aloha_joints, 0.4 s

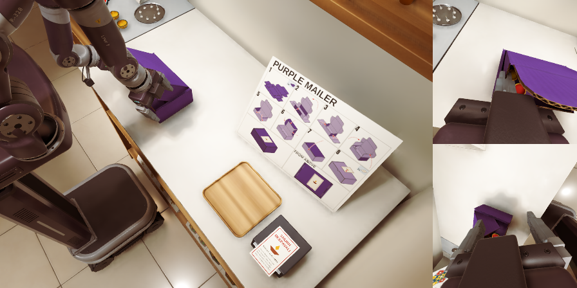R joints 0 13 36 123 2 -11 61, 381 -189 187, 32 0 -95, -84 -47 -28, 94. L joints -30 27 63 105 27 -65 13, 406 97 128, 79 3 -62, 8 -100 6, 2. Torso joints 808. Base. Camera 167 -734 917, 30 39 -87, 78 -62 -1
[-0.522, 0.480, 1.097, 1.827, 0.475, -1.135, 0.225, 0.02, -0.007, 0.226, 0.635, 2.149, 0.028, -0.191, 1.058, 1.00, 0.808, 0.000, 0.000, 0.000]

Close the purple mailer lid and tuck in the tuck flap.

[-0.519, 0.480, 1.100, 1.825, 0.469, -1.142, 0.232, 0.00, -0.067, 0.376, 0.408, 2.158, 0.067, 0.024, 1.352, 1.00, 0.808, 0.000, 0.000, 0.000]
